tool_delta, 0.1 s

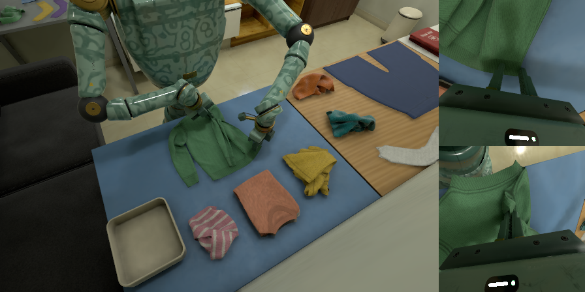R -28 718 643, 45 87 22, 77 -50 39, 3. L 169 725 496, -1 100 0, 61 1 79, 32. Base. Camera 746, 2 83 56, 100 -2 0

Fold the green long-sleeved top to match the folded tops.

R500500500500500500497 L500500501 B500500500
